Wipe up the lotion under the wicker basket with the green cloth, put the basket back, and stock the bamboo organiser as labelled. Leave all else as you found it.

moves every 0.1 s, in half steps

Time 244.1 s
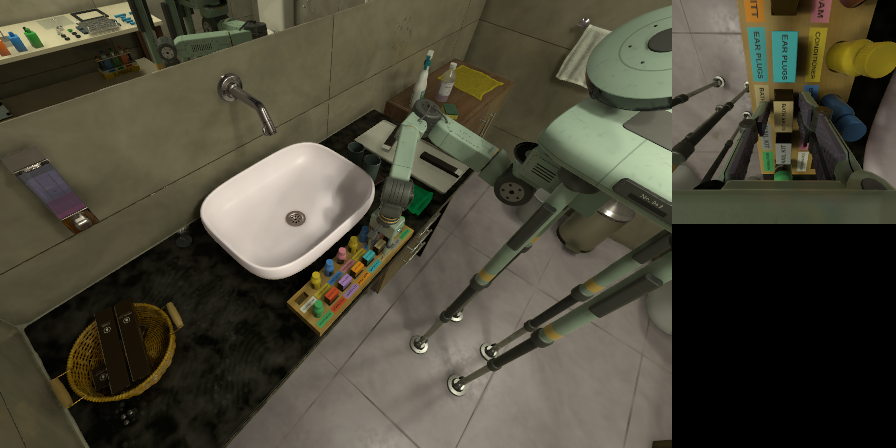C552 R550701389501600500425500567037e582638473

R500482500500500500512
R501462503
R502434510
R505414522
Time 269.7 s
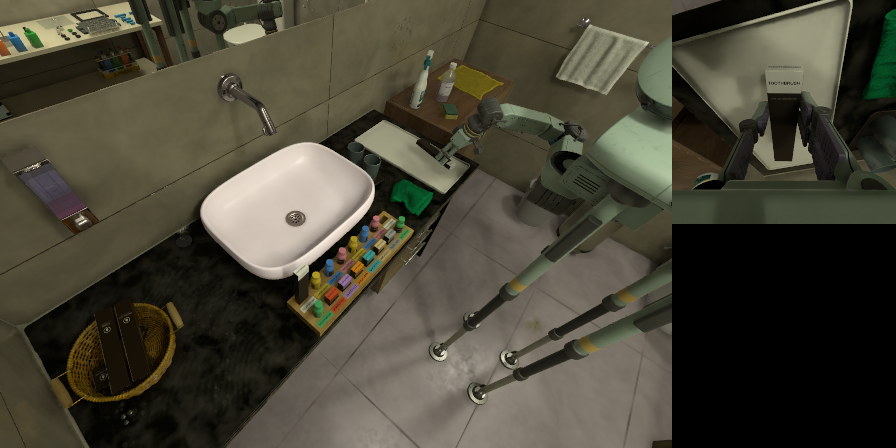C552 R625692493475595519418490444036e728657487

R456482490495534515500
R450482488495534515500
R447482486495534515500
R446482488493534514500
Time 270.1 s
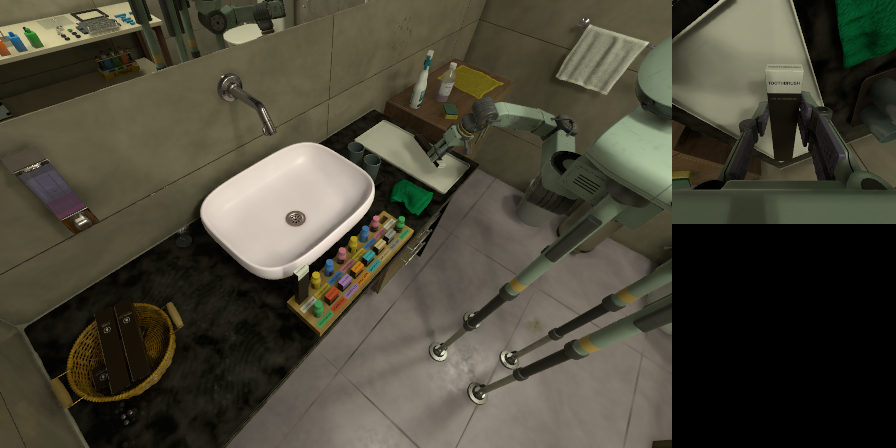C552 R615688491470593522408479467036e719654492

R445482485493536514500
R446482484495536515500
R446480479495534515500
R449480476495534515500
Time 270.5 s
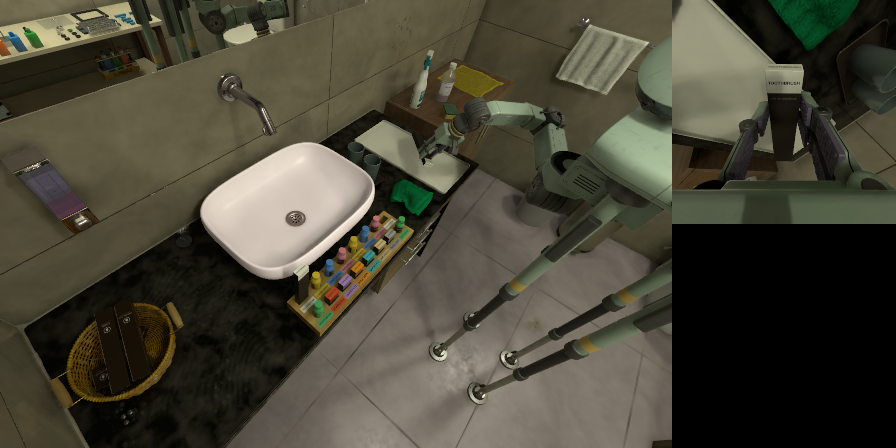C552 R604685488468591526405469490036e707650497

R448482474495534515500
R452482471495534515500
R452480466495536515500e434480513
R456480466492534516500e434488509
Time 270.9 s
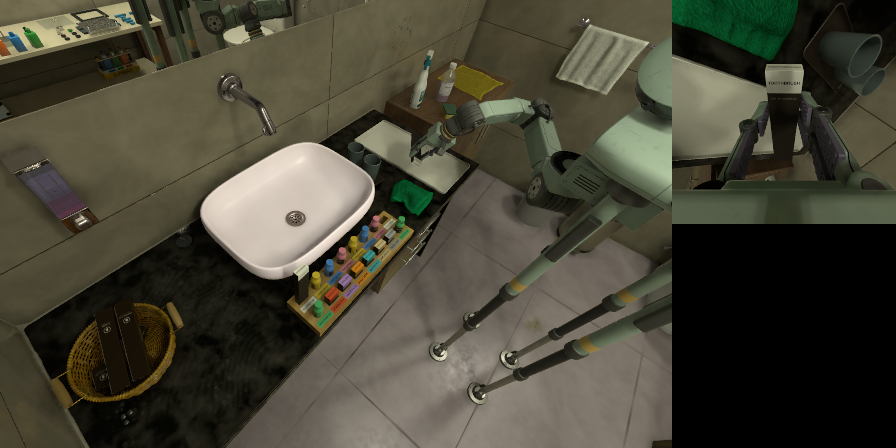C552 R592680481465588532411458519036e693645500

R459480465492532518500
R464482468490528522500
R471484469488524525500
R472486469485524526500
